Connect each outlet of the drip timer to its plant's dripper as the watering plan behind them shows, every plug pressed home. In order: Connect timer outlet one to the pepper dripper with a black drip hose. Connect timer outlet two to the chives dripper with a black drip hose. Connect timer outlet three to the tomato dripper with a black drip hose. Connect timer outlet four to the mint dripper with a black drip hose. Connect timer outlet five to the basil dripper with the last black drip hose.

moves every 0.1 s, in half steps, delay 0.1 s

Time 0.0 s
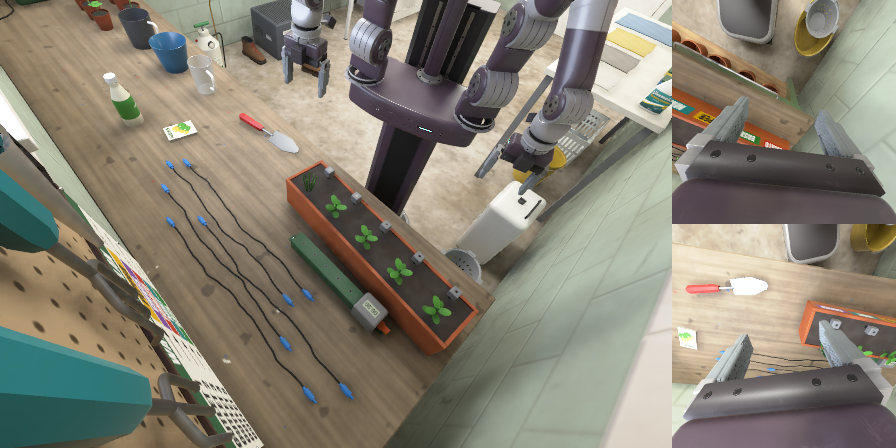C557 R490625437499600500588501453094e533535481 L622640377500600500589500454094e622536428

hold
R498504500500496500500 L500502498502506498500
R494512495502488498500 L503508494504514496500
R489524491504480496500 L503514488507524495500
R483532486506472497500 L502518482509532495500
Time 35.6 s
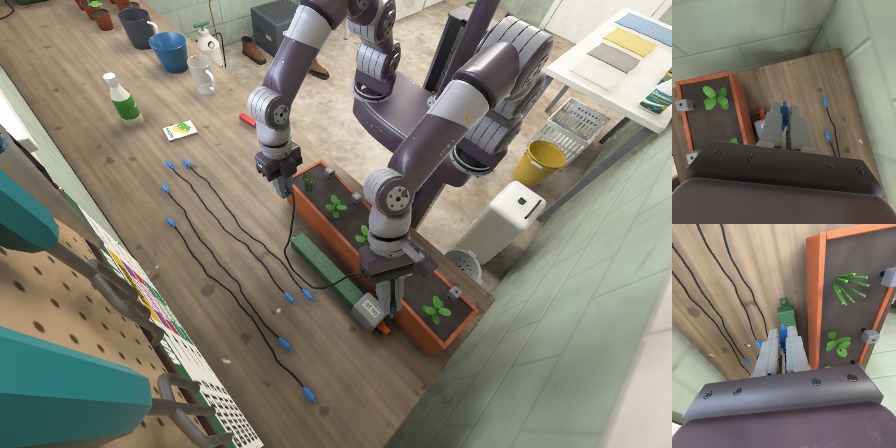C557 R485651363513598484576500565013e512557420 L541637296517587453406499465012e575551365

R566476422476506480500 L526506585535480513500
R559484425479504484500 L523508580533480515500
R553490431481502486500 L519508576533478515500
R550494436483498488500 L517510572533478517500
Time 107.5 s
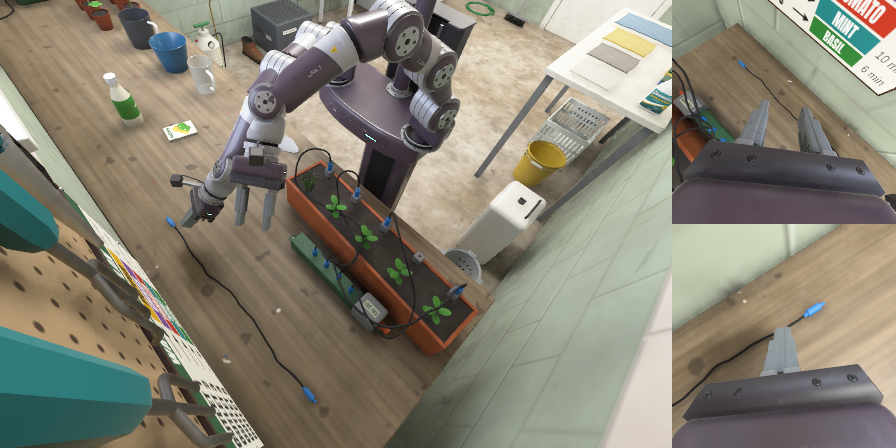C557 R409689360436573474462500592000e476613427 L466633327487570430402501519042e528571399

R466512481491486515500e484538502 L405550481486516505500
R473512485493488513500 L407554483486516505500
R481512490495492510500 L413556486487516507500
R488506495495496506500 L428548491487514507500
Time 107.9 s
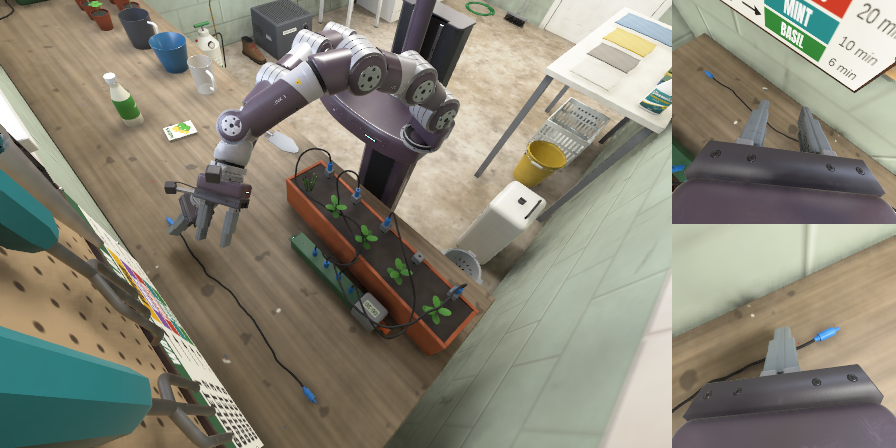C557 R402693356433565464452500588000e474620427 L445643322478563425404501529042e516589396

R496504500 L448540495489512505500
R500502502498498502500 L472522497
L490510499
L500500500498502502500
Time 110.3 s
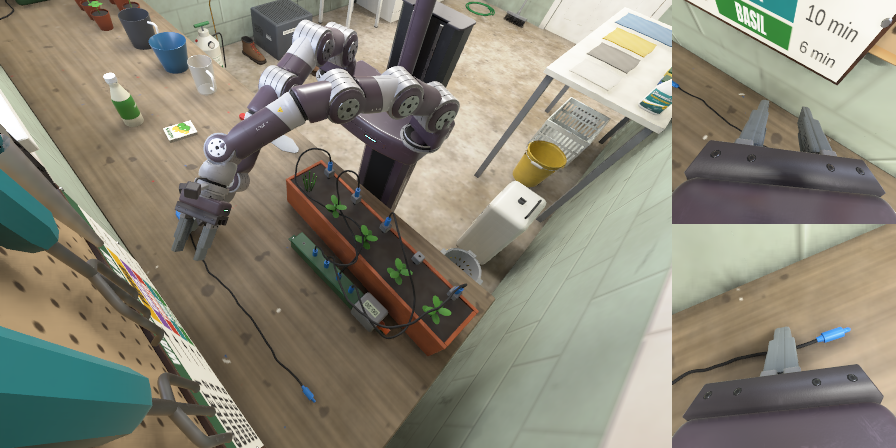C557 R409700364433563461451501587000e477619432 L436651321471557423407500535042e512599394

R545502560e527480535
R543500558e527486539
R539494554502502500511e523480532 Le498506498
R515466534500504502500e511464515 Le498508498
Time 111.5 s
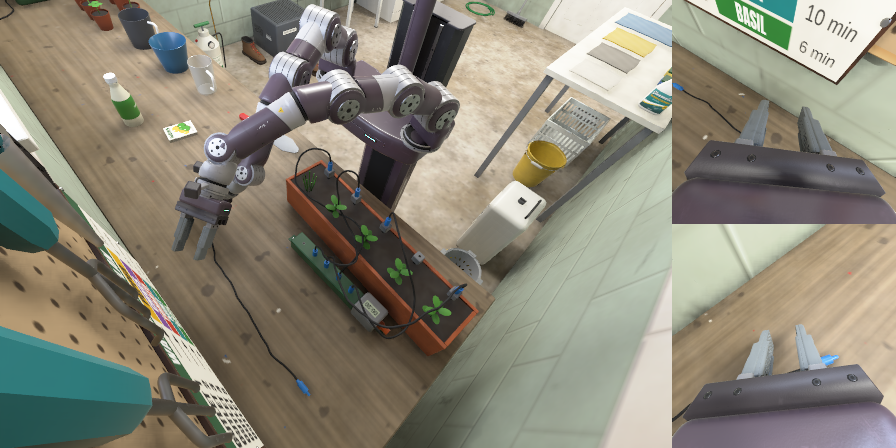C557 R409692378419559493491500600038e482615431 L436651321471557423407500536042e513599395

R491498507500522504500
R496496504500514502500
R500496502500506502500
hold
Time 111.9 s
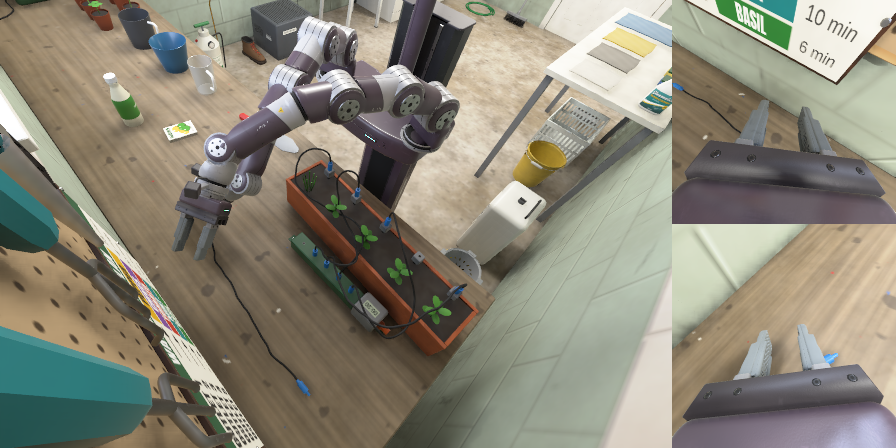C557 R408691379418558502503500600038e482619428 L436651321471557423407500536042e513599395

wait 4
R500498502
hold
hold
R502498500
hold
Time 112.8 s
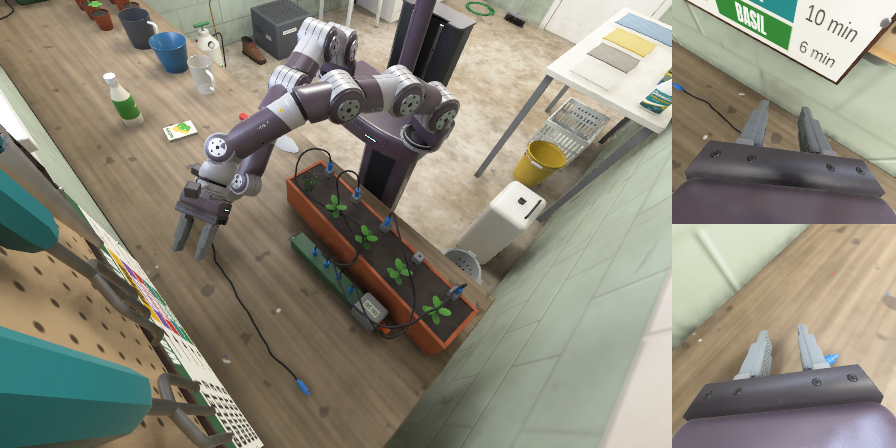C557 R407692379418557502503500600038e482619428 L436651321471557423407500536042e513599395

R506500503500502498505 L508498499500498500500
R524508502499508486500 L534504485500492500500
R544518500498512474503 L563510468500486500500
R554524499497514470500 L578514459500484500500
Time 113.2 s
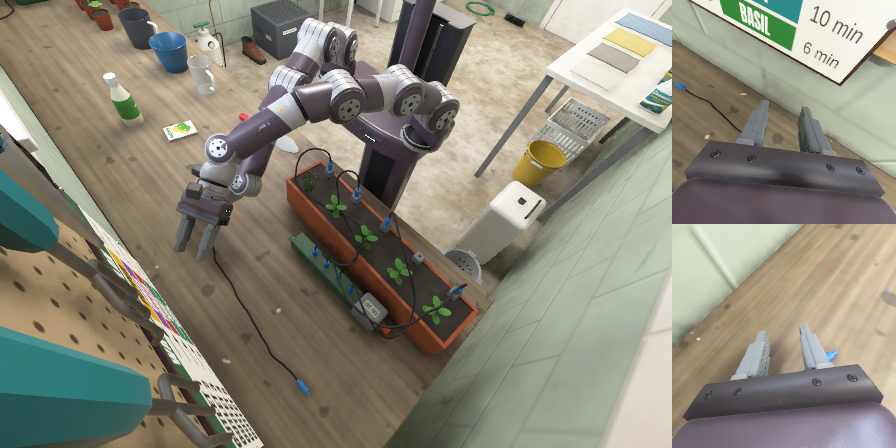C557 R410693379422563505506500600047e483618427 L440652318474557422405500532042e515597393

R550528501497512472500 L580514457500484500500
R530532503498508482500 L578514459500482500500
R512530503 L572514463500482500500
R502520502 L546508476
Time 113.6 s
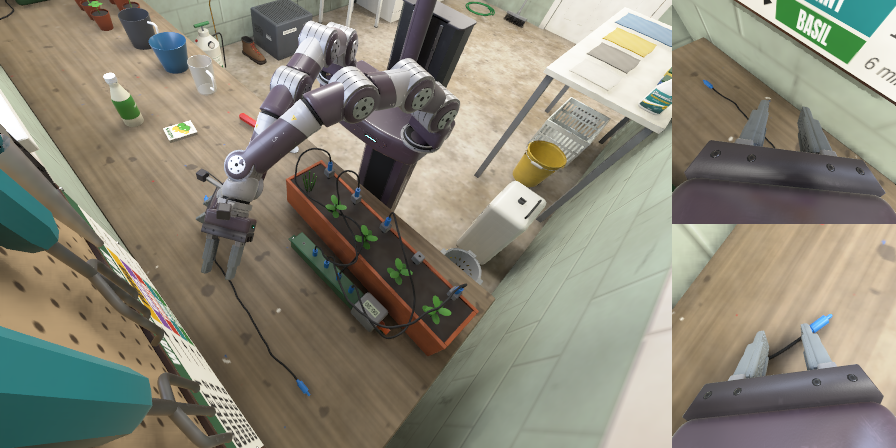C557 R418700378433574509514500599047e483620426 L456655309483557420402500520042e520594389

L519500494500496500500
hold
hold
hold
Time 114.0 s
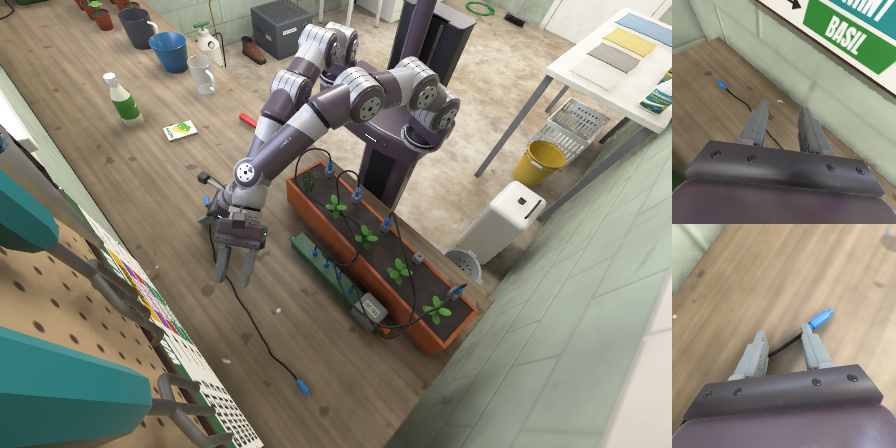C557 R418701378433574509514500599047e483620426 L460656307486557419401500517042e521594388

R500506502500500500460
R500506502500500500460 L500500500
R500506504500500500467
hold
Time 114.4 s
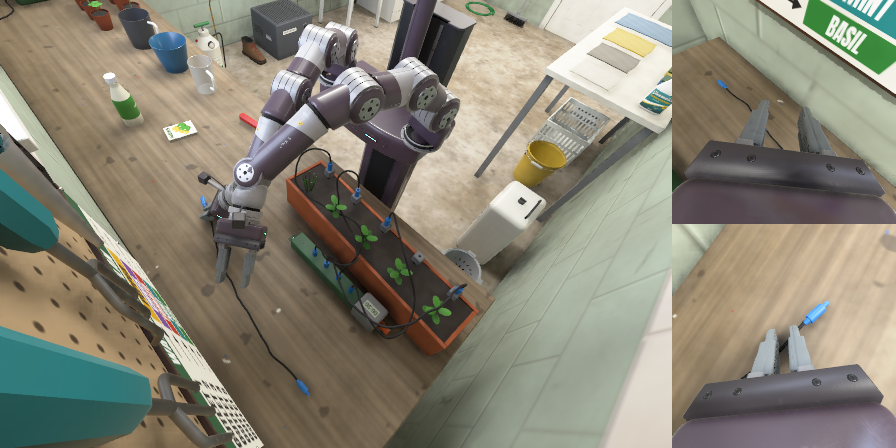C557 R419701378433574509514500599003e483621425 L460656307486557419401500517042e521594388

hold
hold
hold
hold
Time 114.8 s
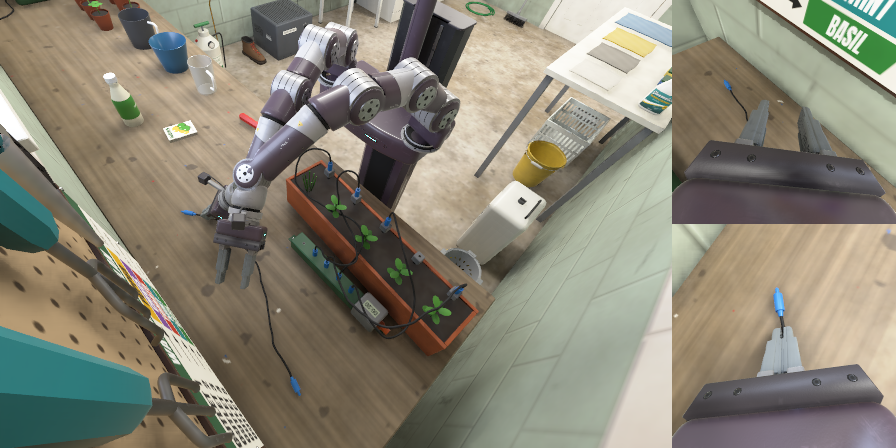C557 R419701378433574509514501599003e483620426 L460656307486557419401500517042e521594388

hold
hold
hold
hold
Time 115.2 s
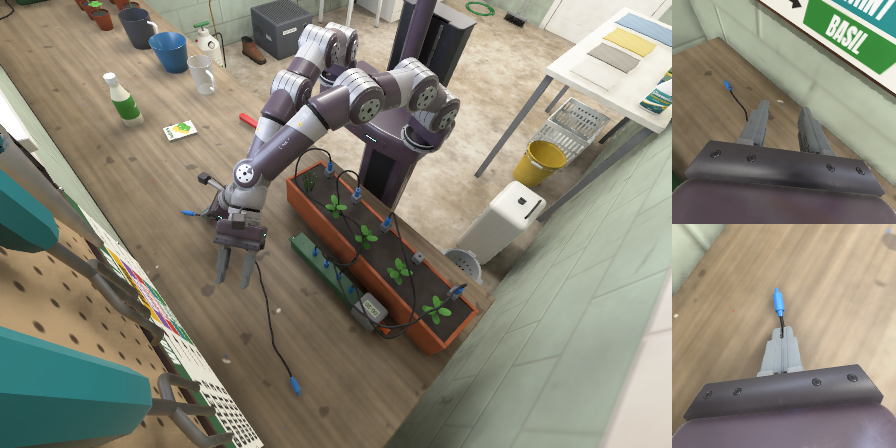C557 R419701378433574509514501599003e483620426 L460656307486557419401500517042e521594388

L498496504
hold
L498498504
hold
hold
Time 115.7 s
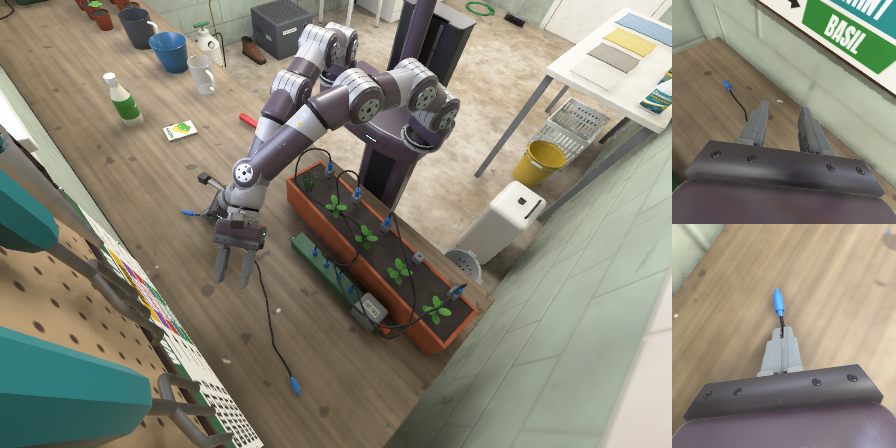C557 R419701378433574509514501599003e483620426 L460656307486557419401500517042e520594388

R494500518 L502506502500498500500
R489496533 L504516502
R478494560502506502500 L508524503500496500500
R472494580502512504500 L510528503500496500500
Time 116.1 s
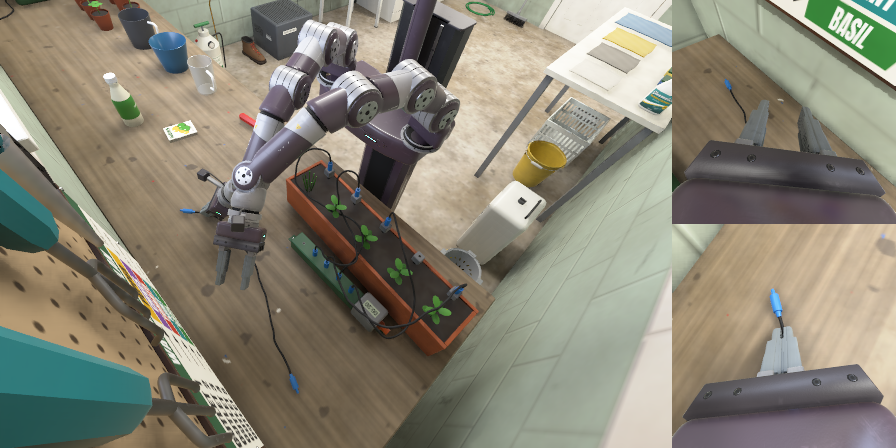C557 R416700384433574510515500599003e482616428 L460659307487558419401500515042e520596388

R472496588502514504500 L510534503500496500500
R470496590501514506500 L510536503500494500497
R470496590501514506500 L510534503
R470496590502514504500 L510534503498496500500
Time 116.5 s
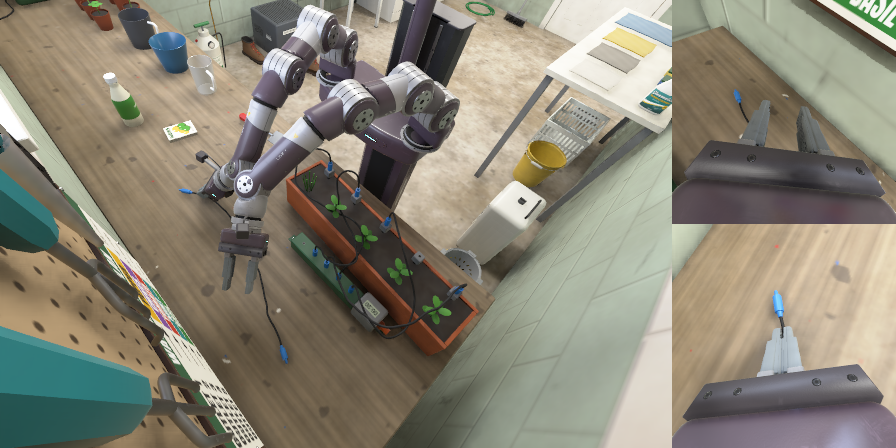C557 R410700403432571517524501597003e477611435 L462667307490558419401500512039e519601387

R470496590504514504500 L510532501498494500500
R472496590503514506500 L510534501500494500500
R472498590501514506500 L510534501
R472496586502514504500 L512534503500496500500
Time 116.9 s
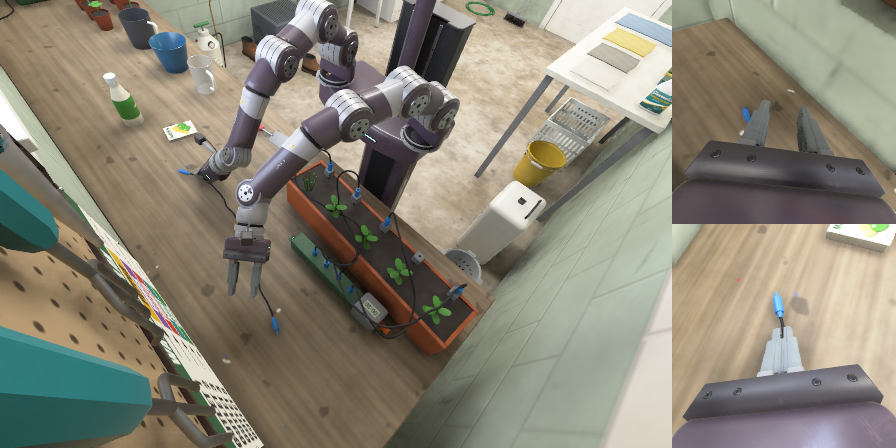C557 R403700421431569524534500594003e473607442 L463675307493558418400500508039e518606387

R477496574502512504500 L512532503500494500500
R483496557502510504533 L510534503
R491498533 L510534501500496500500
R497492512 L512534501500496500500
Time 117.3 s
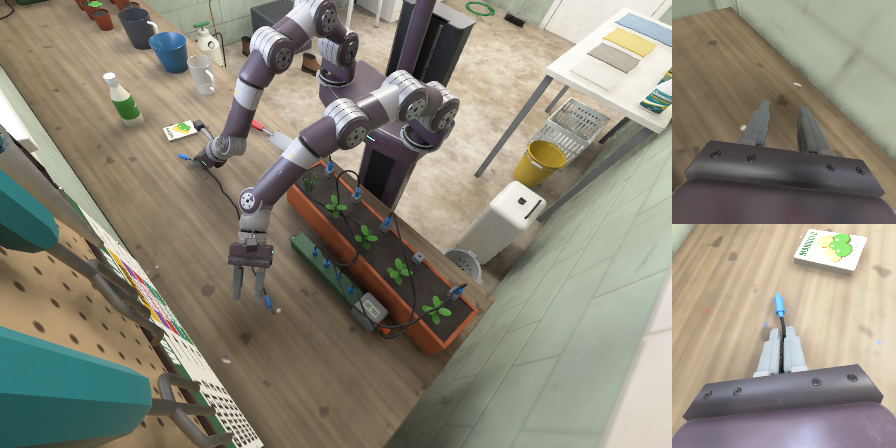C557 R399700433432567529540501592036e470606447 L465682307496558418400500505039e517612386

R495470510502500504500 L510532501500494502500
R484448519503498506500e502488504 L510532501e491522493
R469456535507494513500e498488526 L510526501500496500500e493520493
R457476548506492517500e487504527 L508520503e494518495
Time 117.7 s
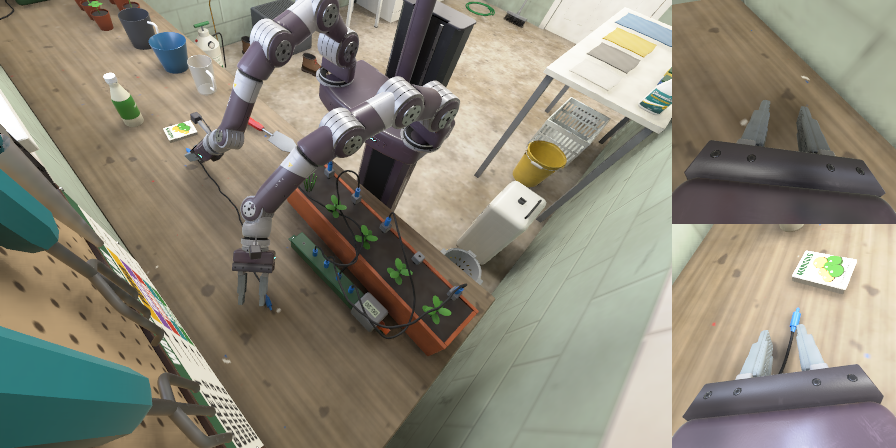C557 R395692437428563530538500592036e470602451 L467689307499558418400500501039e515617385

R468494539505494514500 L504512502
R484496517503496508500
R498496504
L504498500
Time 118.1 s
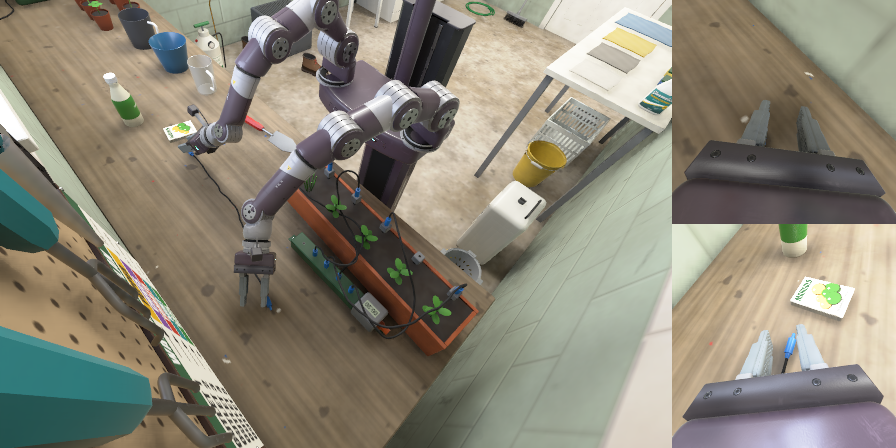C557 R391692442423557529535500594036e468604453 L467691307500558418400500501039e515618385

hold
hold
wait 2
L504498500
hold
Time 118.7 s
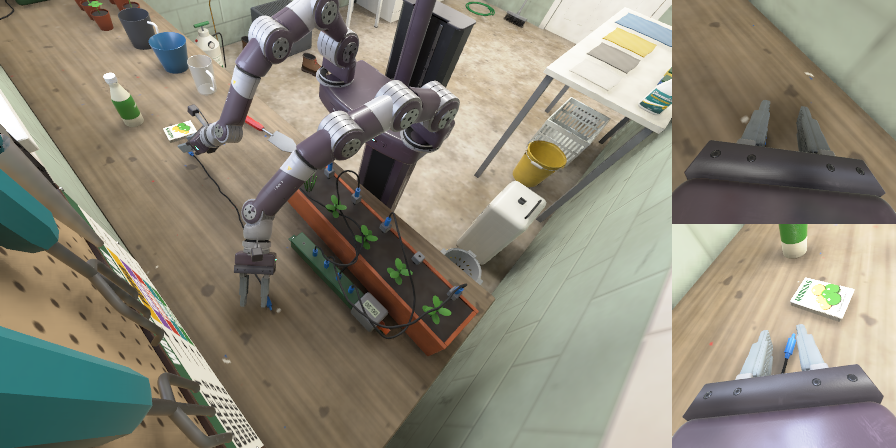C557 R391692442423557529535500594036e468604453 L467691307499558418400500501039e515618385

hold
L504498500
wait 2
L511498515498498500500
L517498528498496500503
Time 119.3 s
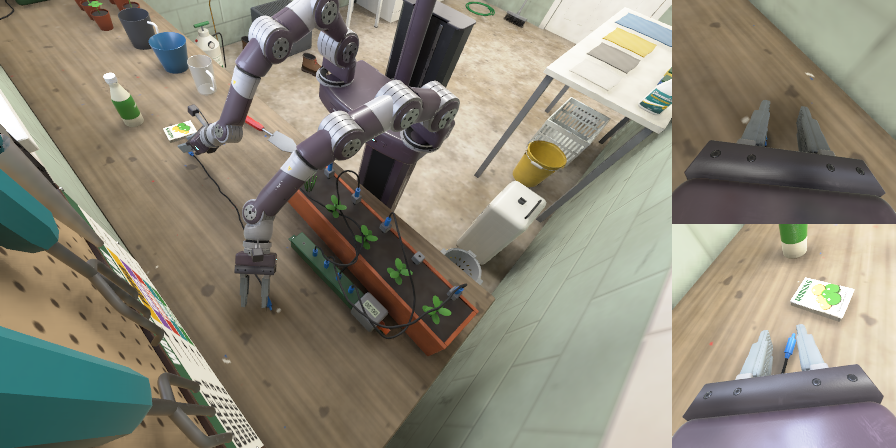C557 R391692442423557529535500594036e468604453 L468691307500557418400500500039e515617386

R502498502 L521498532500496500500
L519496528
L514498519500498500500
hold
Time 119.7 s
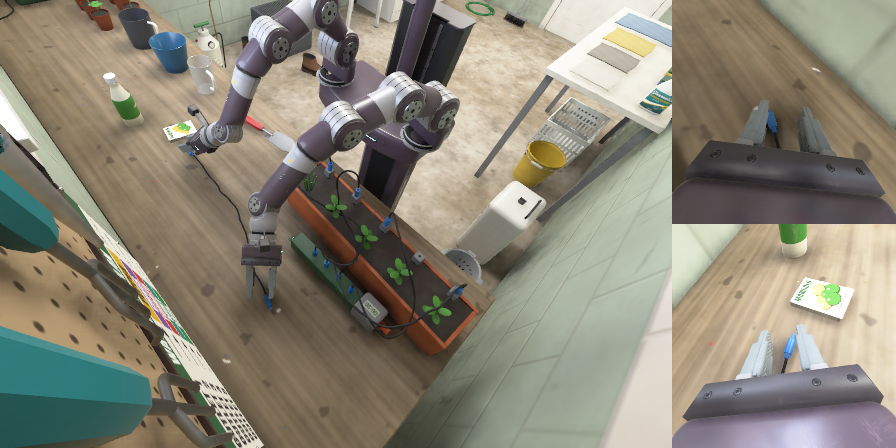C557 R391692443423557529535500594036e468604453 L471691313501557418400500498042e515613388

L504500502
hold
hold
hold
R500516502500504500500 L510516497500500500495
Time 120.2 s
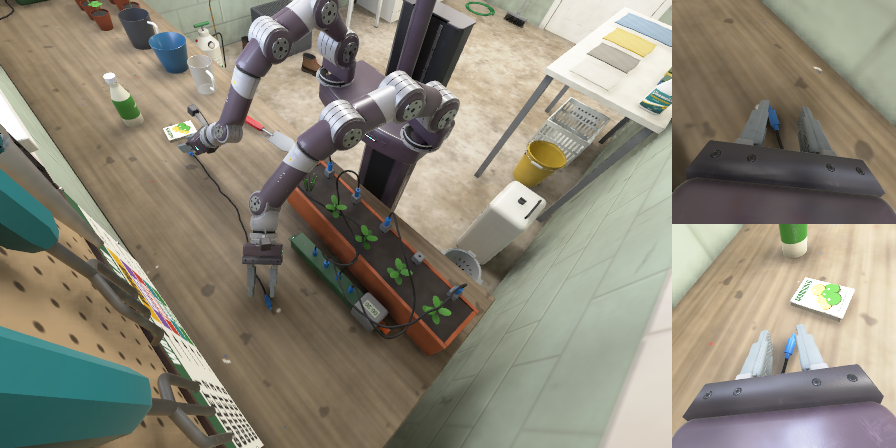C557 R391692442423557529535500594036e468604453 L472691313502557418400500498042e515613388

R498532502500506500500 L515534493
R500534502 L513538493
R502526502 L507530495
R502520502 L504522500
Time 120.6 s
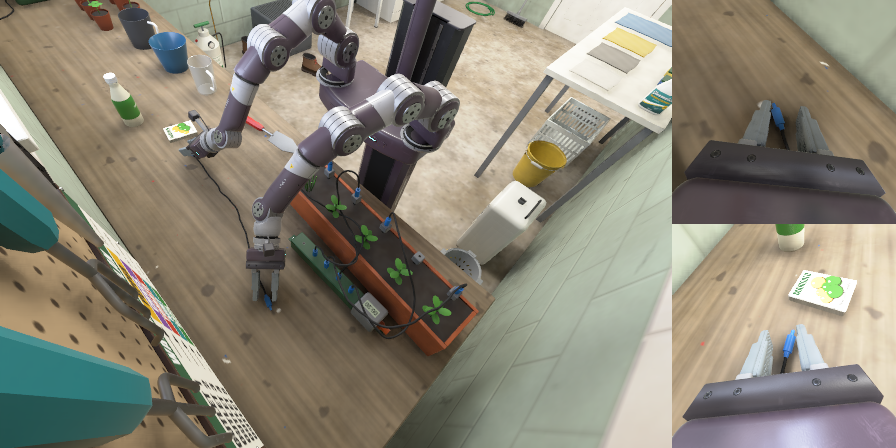C557 R390698443424557531538500593036e467610452 L473697312502557418400500498037e516618387

R502516502 L504518502
R502510500 L504512502
L504512502502500500500
hold
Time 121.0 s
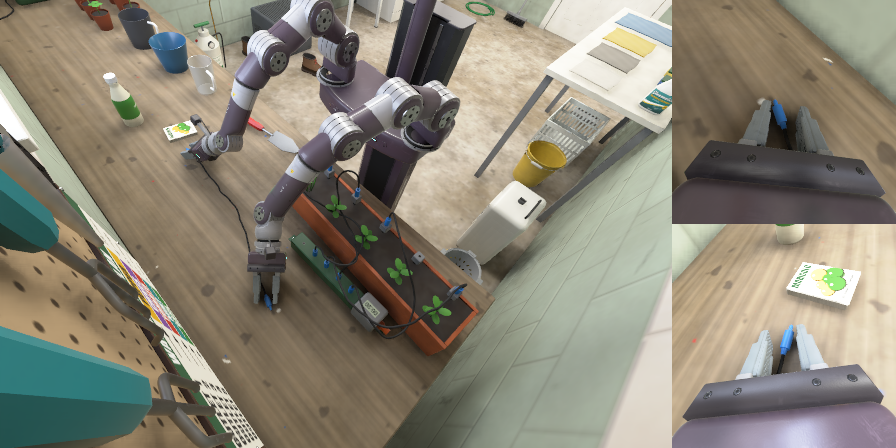C557 R390700443424557531538500593036e466612451 L474699312502556417400500498037e516621387

hold
R502502500500500498464 L502506502
R502500500 L502500502
hold
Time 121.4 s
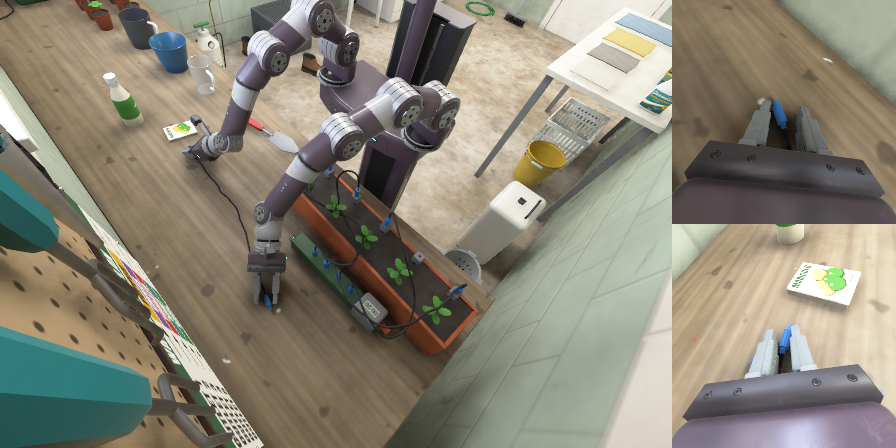C557 R390700443424557531538500593013e466612451 L473699312502557418400500498037e516620387

R502500500498500500500 L504498502502500500463
R505498494
R509496489
hold
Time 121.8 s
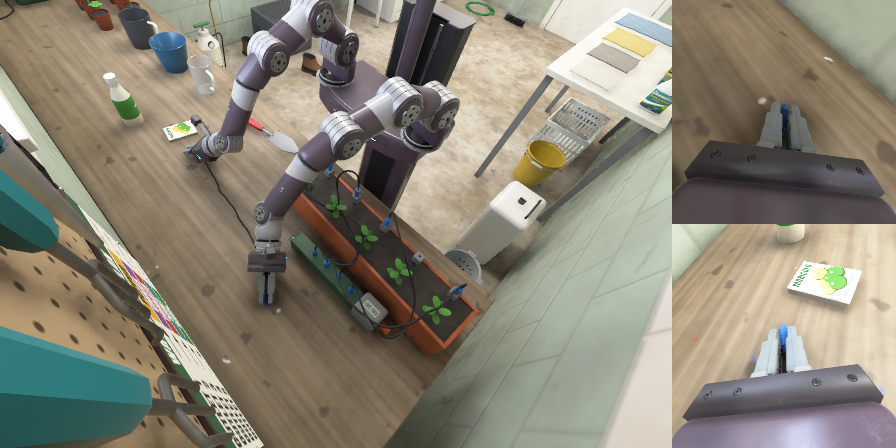C557 R391700441424557531538500593013e467612451 L474699312502557418400500498013e516619387

hold
R502496500
hold
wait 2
R508476497500500498500 L500472504
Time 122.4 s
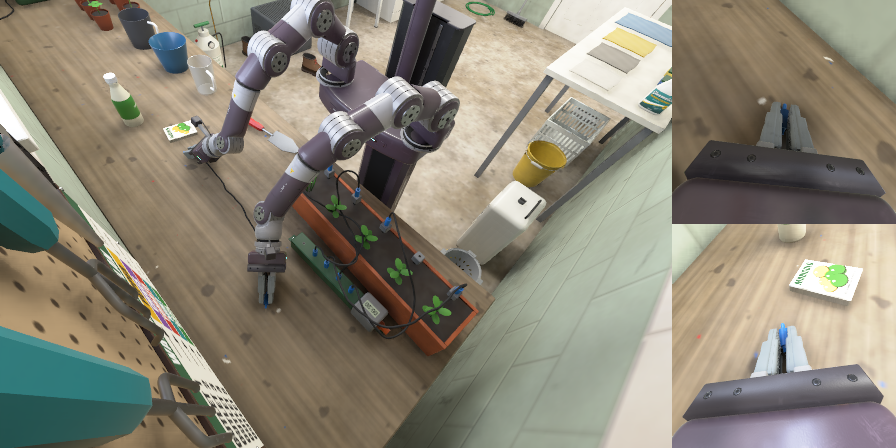C557 R391700441424557531538500593013e467611451 L474699312502558418400500498013e516619387

R515452491498502496500 L497442508502500500500
R525440488497506492500 L499412506506498501500
R535440487493510485500 L506398501508496499500
R544448484492514479500 L514390495510494499500
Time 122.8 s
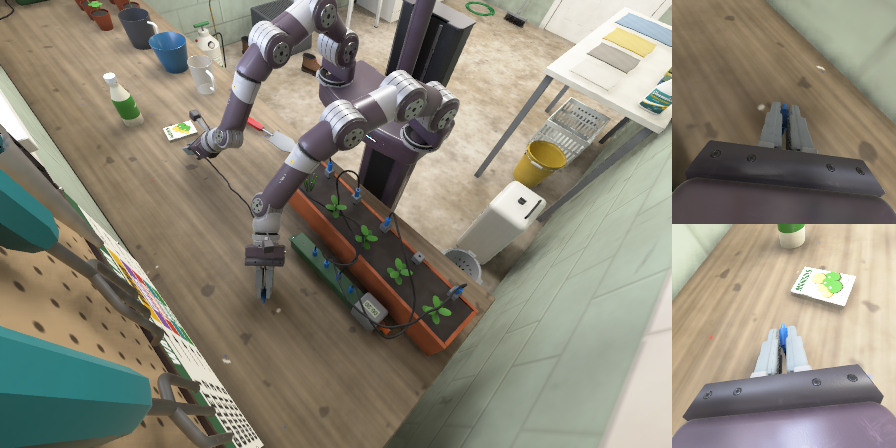C557 R395691439427561531540500592013e470600451 L473686313502559420400499497013e517605388

R550458481488516475500 L521392494512494499500
R554466477487518471500 L527400492514494499500
R557472475483520468500 L533406493514492501500
R557478471483520468500 L537416495512492501500
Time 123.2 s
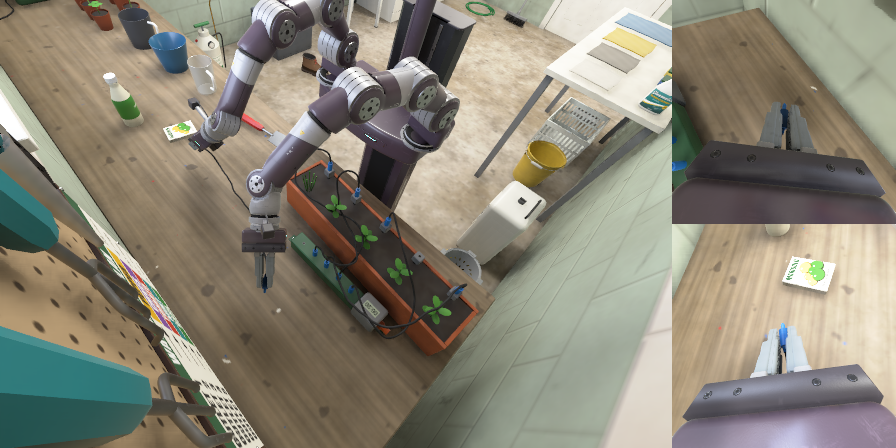C557 R405682434443575533550500586013e473589450 L477665311505566425400500494012e524588388

R555482467481518470500 L540424498512492501500
R554484463479518470500 L546434500512492501500
R554484459479518472500 L550440505512492501500
R554484455479518472500 L553448509512490499500
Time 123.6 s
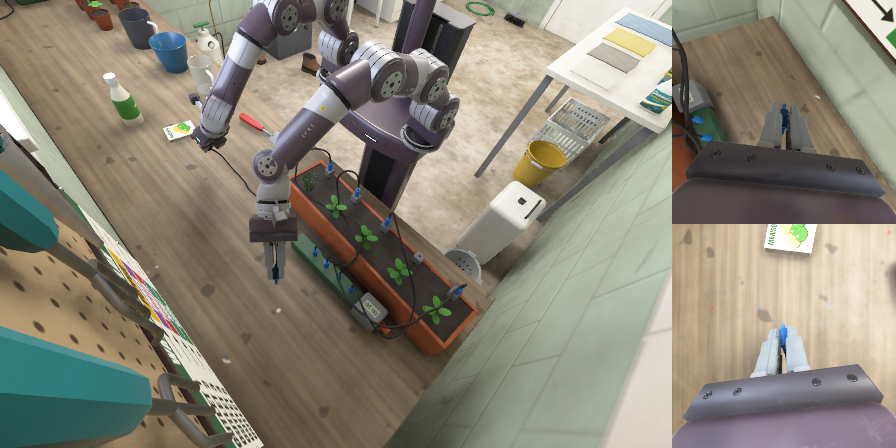C557 R416679427464589527562501579013e474583450 L486650311507572431401499489012e531576389

R555484451477516472500 L557454511512490501500
R555484447475516472500 L563462514512488501500
R554482443474516474500 L567466518512488501500
R554480435474516474500 L572472525512486501500
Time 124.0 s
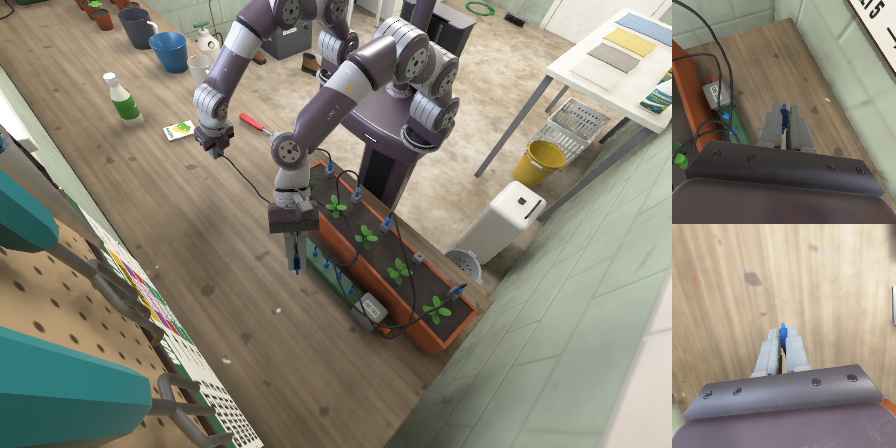C557 R427676416484598515571500571013e475580450 L498641314511577438402500481012e540566391

R555480431472516473500 L576480527512484501500
R555480425470516475500e497488488 L581486532512480503500e520486506
R556478419470514475500 L587492536514476503500e545472516
R558476413470514477500 L595498541516474505500e547470514
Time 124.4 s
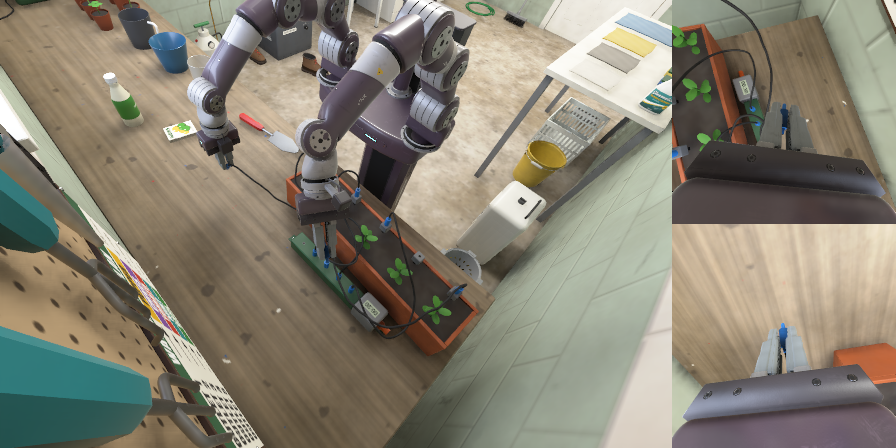C557 R437672401502600497579500562013e475578447 L513638320517582446405500470012e549560395

R557472409470512479500 L598506543519470508500e547472512
R554476413472510481500 L594510543519468508500e541480510
R550476418475508484500 L589512540519466508500e535484507
R545480428479508486500 L579516537519466510500e532490503
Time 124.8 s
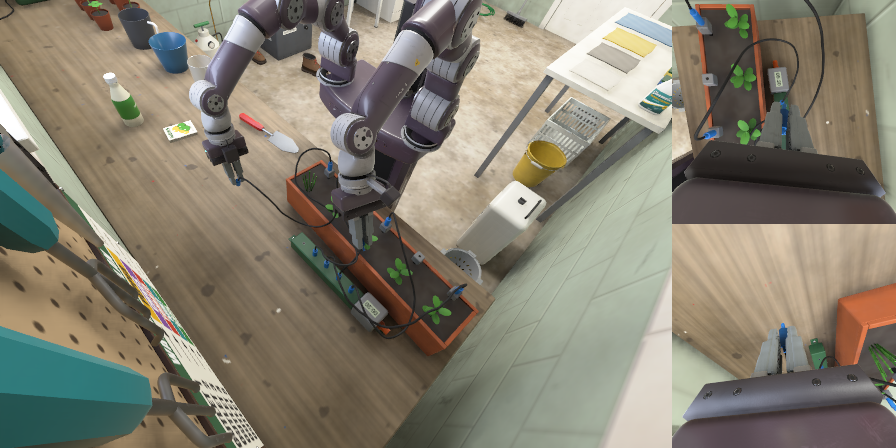C557 R449667383515596477583500555013e478579444 L533639328521589460413499450012e559554399

R540484435481506488500 L571516533517466512500e530492501
R538486441483504488500 L565514530517466512500e526494498
R535488447485502491500 L560512528517466512500e524496496
R533490453487502493500 L554514523515468513500e523498494
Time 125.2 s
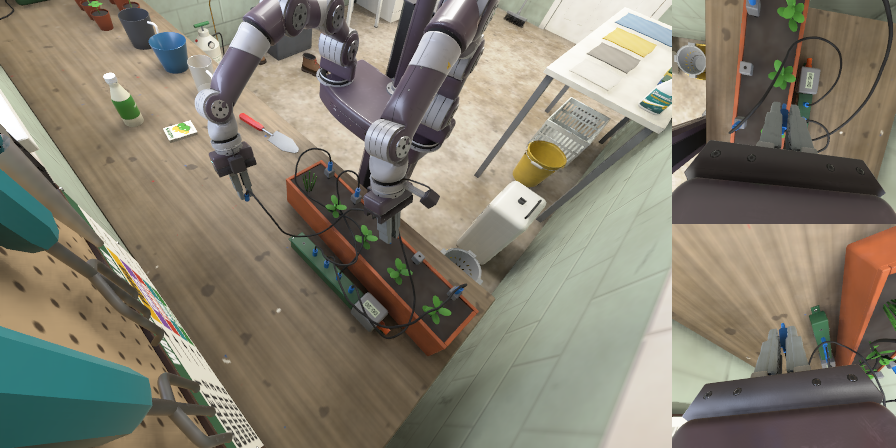C557 R457664369522591465585500552013e479581441 L547643335521595477428499431012e565553399

R532492459489502493500 L548512519515468515500e523498492
R530494463489500493500 L543510518512468517500e523498492
R527494464490500495500 L539510516512468517500e523500492
R527496470492500495500 L537510513510470519500e521502490
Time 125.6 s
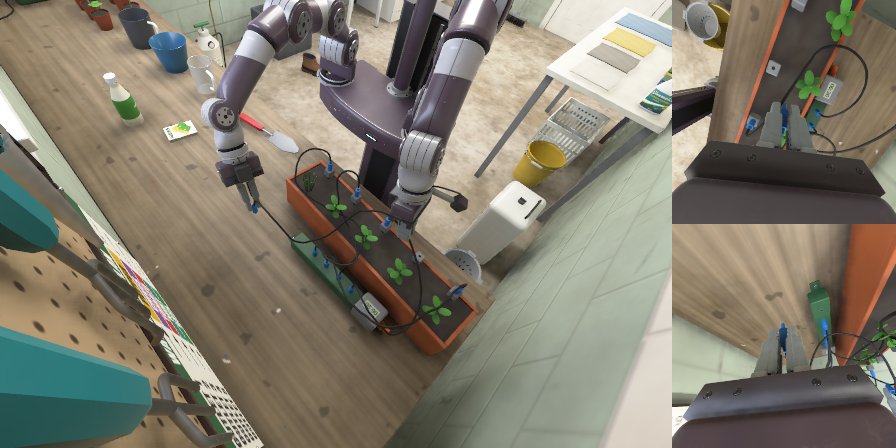C557 R463663360525587458586500552013e481583438 L557646338513599491446499416012e570552398

R525498472492500495500 L533508509510470519500e523502490
R524500476492500497500 L529506507508468519500e521502488
R524502480494498497500 L528506505508468519500e521502488
R524502482494498497500 L526504502506470521500e523504490
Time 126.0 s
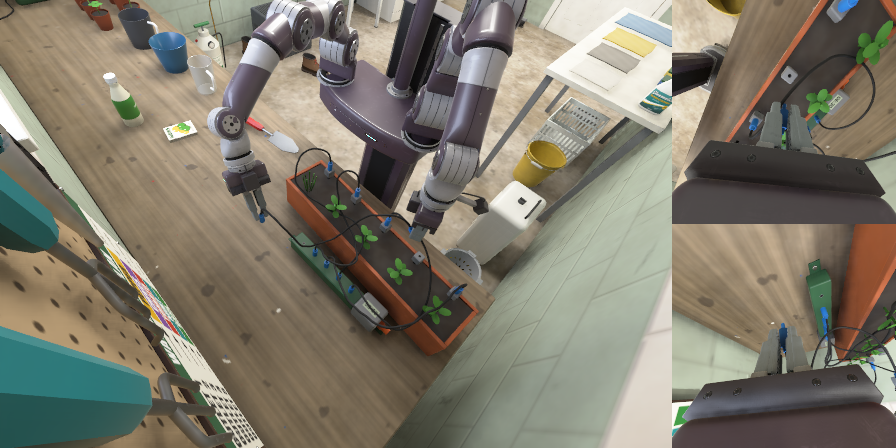C557 R468663353527585454586500552013e483586435 L564648339500600500468500405012e575552396

R522504482494498497500 L524502500506470523500e523504492
R521506486 L520502500504470522500e523504492
R521506488496500498500 L518502496502470522500e523504492
R521508492496498498500 L517502494502470522500e523504492
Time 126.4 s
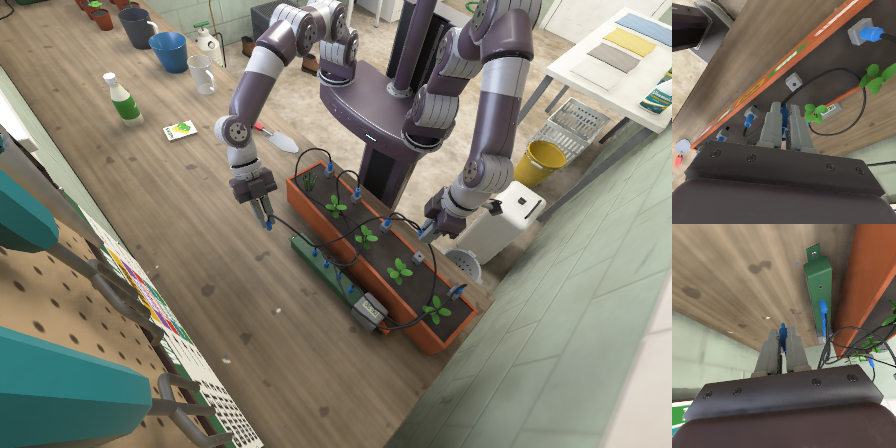C557 R473664349529583452585500553013e485588433 L569649338483599502489500401012e580553394

R521510492496498498500 L515500493500470522500e523504492
R519512494498498498500 L513500491498470522500e523504494
R518514496498498498500 L513500489498470524500e522506496
R520516498 L511498485496472524500e523508494
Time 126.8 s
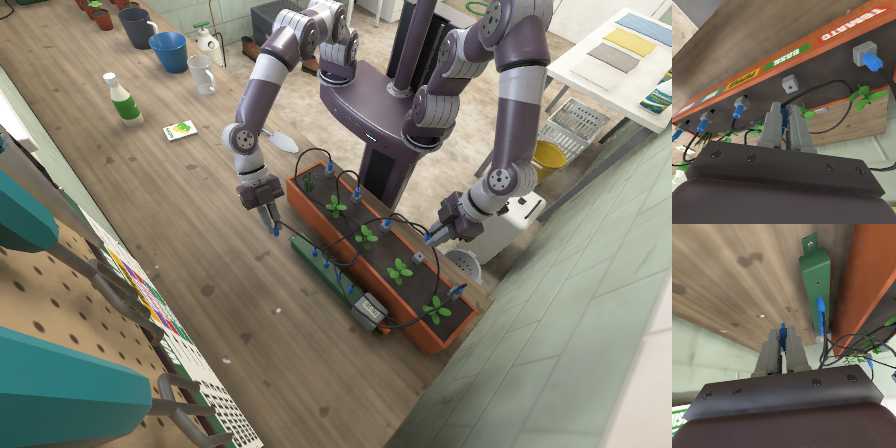C557 R477667347531582452584500554013e486590432 L572650336467594496512500401012e585554393

R520520500498498500500 L512498483494472524500e521508494
R520522500498498500500 L510502481492470523500e521506494
R518526502498498498500 L508506481492470523500
R514530503 L505510484492476517500
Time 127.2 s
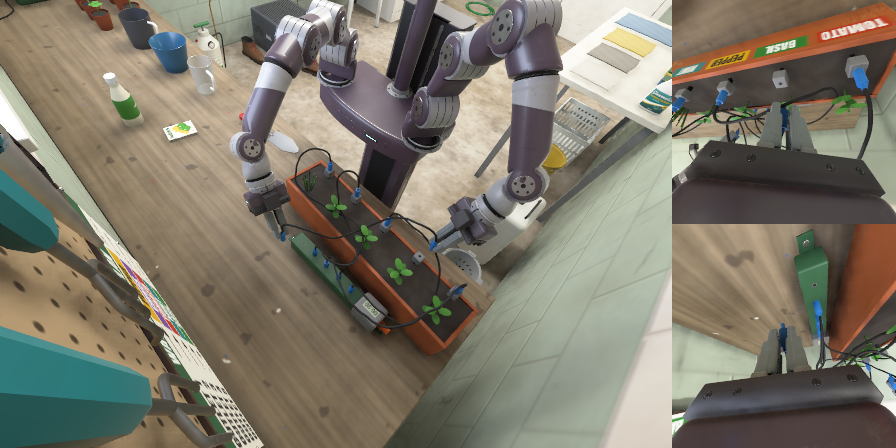C557 R482672346533581451583500555013e487592430 L574650332453587484533500406012e590556392

R510532505498498500500 L503514488495484512500
R506520505 L501510494497492508500
R502508504 L500504500498496504500
R502502504
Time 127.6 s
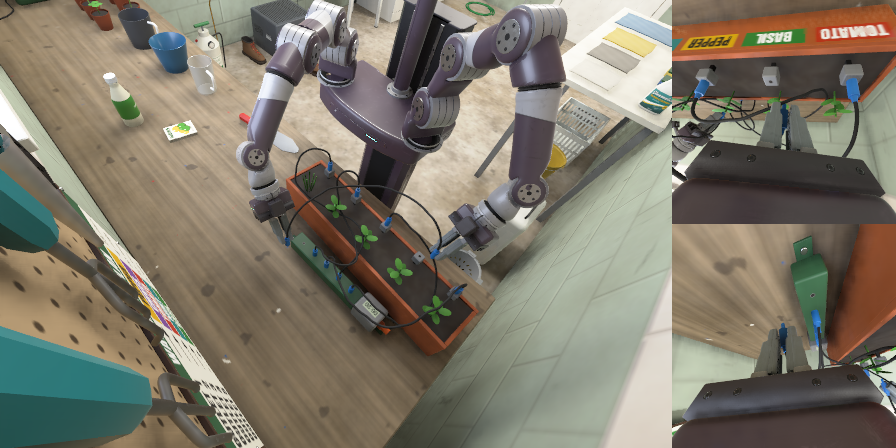C557 R483678346533580451583500556013e487595430 L574653329448582476542500409012e591557390

hold
hold
L500498502
hold
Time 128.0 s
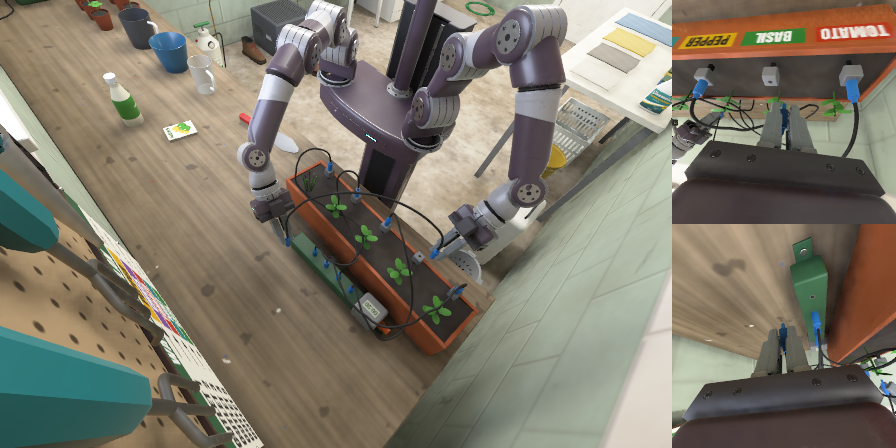C557 R483678346533580451583500556013e487595430 L574653329448582475543500410012e591557390

hold
hold
R498496504 L498496504
hold
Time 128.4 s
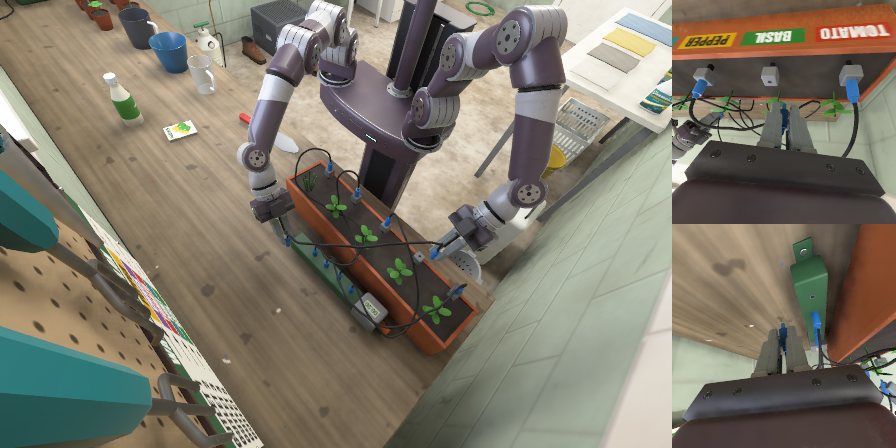C557 R483678346533581451583500556013e487595430 L574653329448582475543500410012e591557390

L500498504
hold
hold
hold
